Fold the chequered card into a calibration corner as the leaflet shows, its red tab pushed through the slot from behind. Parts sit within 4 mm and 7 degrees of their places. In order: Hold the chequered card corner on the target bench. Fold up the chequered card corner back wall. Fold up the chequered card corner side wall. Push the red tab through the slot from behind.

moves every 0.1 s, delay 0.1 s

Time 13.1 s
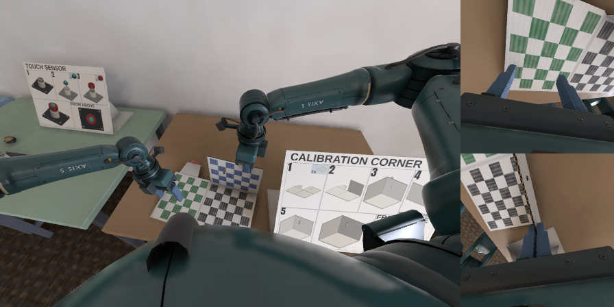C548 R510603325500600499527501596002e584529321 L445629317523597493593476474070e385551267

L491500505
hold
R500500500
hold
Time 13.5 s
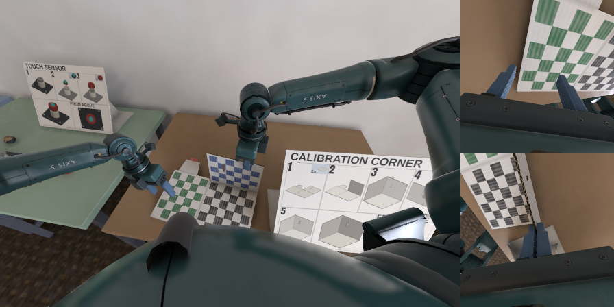C548 R510601325500600499527501596002e584529321 L441628318525597493593474474070e384551266

R500500500 L500501499
L502506497
L503513495
L504516496
L503515498
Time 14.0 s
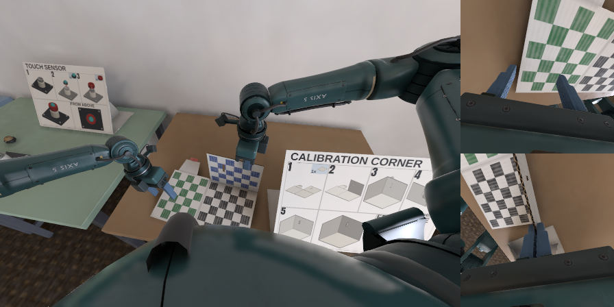C548 R510601325500600499527501596002e584529321 L442632317525597493593474474070e385553266

L504511499
L504507499
L505503499
L505501499
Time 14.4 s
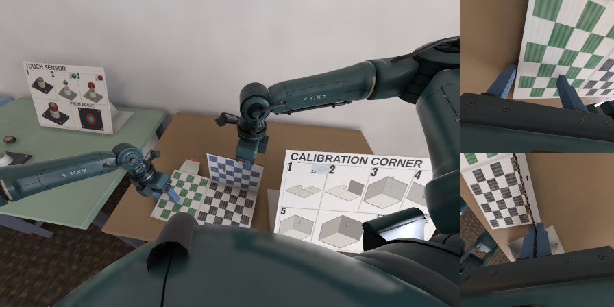C548 R510601325500600499527501596002e584529321 L444636316525597493593474474070e386555267

R500504500 L504497499
R500507500 L504494499
R499512500501500501500 L503489500
R499515500 L504484499
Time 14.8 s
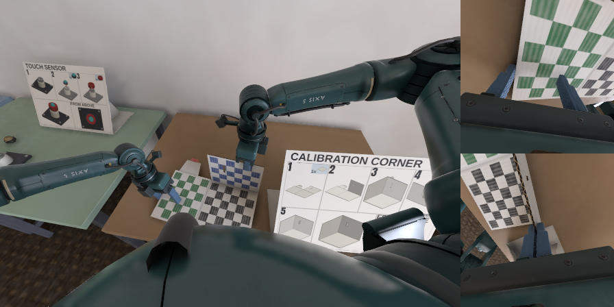C548 R510603325501600500527500596002e584530321 L445635316524597493593475474071e386554267

R498514500501500501500 L506479499
R498510500 L508475498
R498505500 L512470497e498484502
R499503500 L516468496e500483504
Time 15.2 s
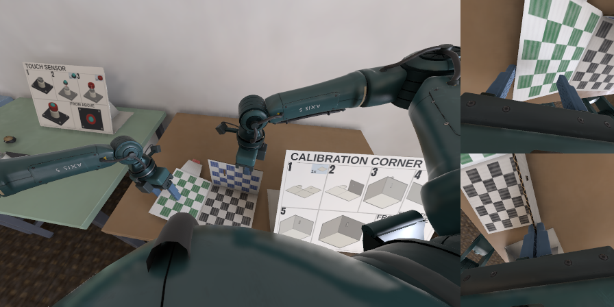C548 R510608325501600501527499596002e583532321 L447626315524597493593475474071e385549267

L521468494501500500500e504485507
L524471493501500501500e506485509
L527476492501500504500
L528482491502501507500
